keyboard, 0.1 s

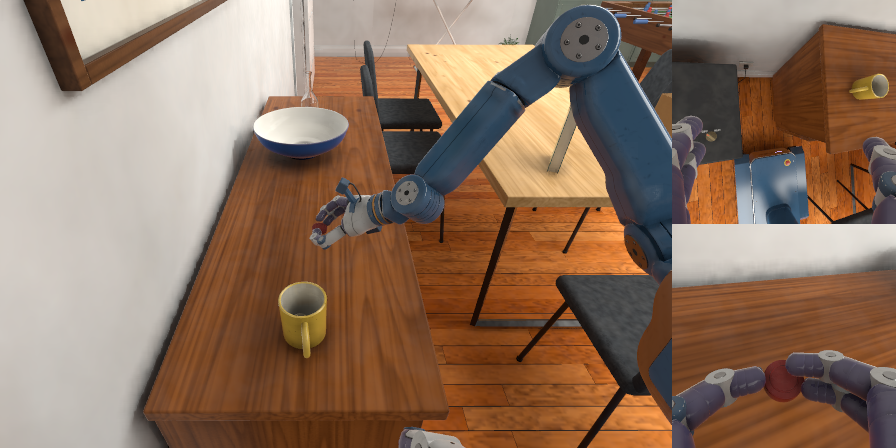R -36 489 647, -76 53 38, 34 -18 92, 20, tips 0 -22 130, 12 9 129, -12 20 132. L 36 231 18, -29 90 32, 11 -30 95, 126, tips 0 75 145, 12 -74 147, -12 -74 147. Camera 558, 0 60 80, 100 0 0

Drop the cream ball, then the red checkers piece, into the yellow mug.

R> a2 r11 s18 k1 q2 j1 x15
